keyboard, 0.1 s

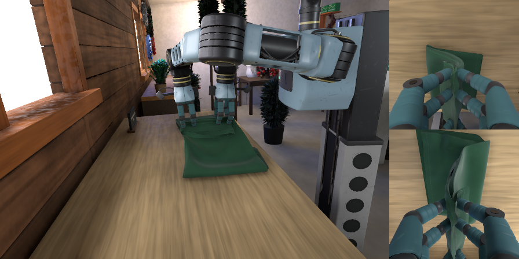R 85 245 823, -8 100 -1, 10 0 -100, 3, tips 19 -11 129, 19 8 128, -19 7 128, -19 -9 128. L -37 244 812, 7 100 1, -9 -1 100, 4, tips 18 11 129, 19 -9 128, -19 -9 128, -19 8 128. Base. Camera 412, -2 31 95, 100 6 0

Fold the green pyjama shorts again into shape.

R> f3 w2 x3 L> f3 w2 x4
